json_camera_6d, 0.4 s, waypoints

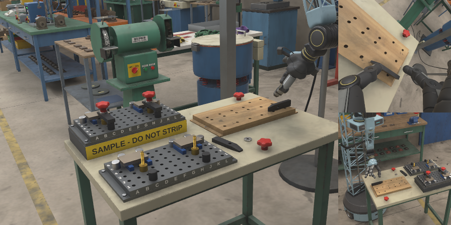R 439 -109 1493, -29 52 81, 45 -67 59, 53, tips 0 -45 176, 30 124 157, 0 31 178, -30 123 158. Camera 570, -6 -93 -35
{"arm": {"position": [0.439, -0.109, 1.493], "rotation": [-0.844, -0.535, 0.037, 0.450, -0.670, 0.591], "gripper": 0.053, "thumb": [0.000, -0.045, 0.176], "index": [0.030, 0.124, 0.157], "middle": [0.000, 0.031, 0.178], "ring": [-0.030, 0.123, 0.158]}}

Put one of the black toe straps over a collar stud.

{"arm": {"position": [0.440, -0.104, 1.496], "rotation": [-0.939, -0.344, 0.007, 0.260, -0.695, 0.670], "gripper": 0.034, "thumb": [0.000, -0.032, 0.174], "index": [0.030, 0.122, 0.159], "middle": [0.000, 0.017, 0.175], "ring": [-0.030, 0.123, 0.158]}}
